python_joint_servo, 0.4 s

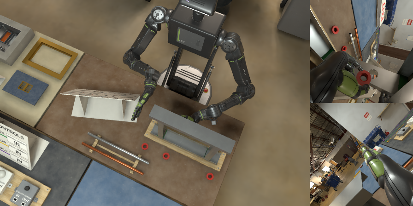R joints 50 16 -43 108 -2 -57 131, 608 11 357, 57 82 -2, 82 -57 2, 30, tips 56 104 74, 27 144 97, 4 154 102, -17 145 97, -39 121 88. L joints 27 41 -24 106 77 -33 115, 564 127 243, 33 -88 34, -71 0 71, 23, tips 13 -20 124, 14 -71 125, 7 -45 63, -10 -43 56, -22 -42 51. Torso joints 421. Base. Camera 1039 239 1710, -33 -16 -93, -44 90 0
right.servo_j([0.881, 0.287, -0.743, 1.891, -0.042, -0.987, 2.283])
right.gripper.move(0.030)
right.move_thumb(0.056, 0.104, 0.074)
right.move_index(0.027, 0.144, 0.097)
right.move_middle(0.004, 0.154, 0.102)
right.move_ring(-0.017, 0.145, 0.097)
right.move_little(-0.039, 0.121, 0.088)
left.servo_j([0.472, 0.711, -0.418, 1.858, 1.347, -0.583, 2.015])
left.gripper.move(0.023)
left.move_thumb(0.013, -0.020, 0.124)
left.move_index(0.014, -0.071, 0.125)
left.move_middle(0.007, -0.045, 0.063)
left.move_ring(-0.010, -0.043, 0.056)
left.move_little(-0.022, -0.042, 0.051)
torso.move(0.421)
base.move(0.000, 0.000, 0.000)

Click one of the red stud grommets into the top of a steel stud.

right.servo_j([0.900, 0.185, -0.800, 1.828, -0.158, -1.017, 2.358])
right.move_little(-0.040, 0.122, 0.085)
left.servo_j([0.477, 0.706, -0.422, 1.861, 1.329, -0.588, 2.032])
left.gripper.move(0.008)
left.move_thumb(0.015, -0.032, 0.122)
left.move_index(0.016, -0.059, 0.122)
torso.move(0.420)
